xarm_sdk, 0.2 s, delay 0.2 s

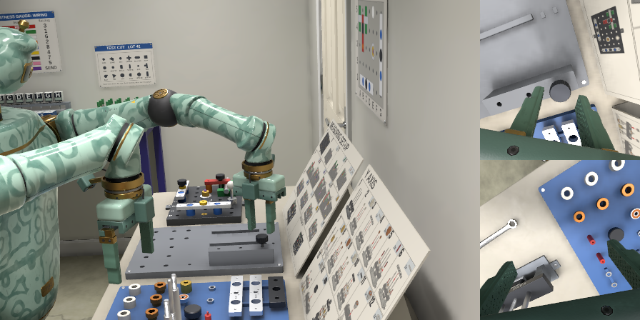R 448 -238 168, 0 0 -100, 17 99 0, 110. L 630 114 87, 0 0 -100, 90 -43 0, 39. Base. Camera 785 -1148 599, -15 95 -27, 99 14 -6
right.set_servo_cartesian([447.5, -238.3, 167.6, 179.9, -0.3, 170.1])
right.set_gripper_position(850)
left.set_servo_cartesian([629.8, 113.9, 87.1, 179.9, -0.1, 64.3])
left.set_gripper_position(304)
base.move(0.0, 0.0, 0.0)

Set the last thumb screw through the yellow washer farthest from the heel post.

right.set_servo_cartesian([447.4, -238.5, 167.3, 179.9, -0.3, 170.1])
left.set_servo_cartesian([629.8, 114.0, 75.2, 179.8, -0.2, 64.1])
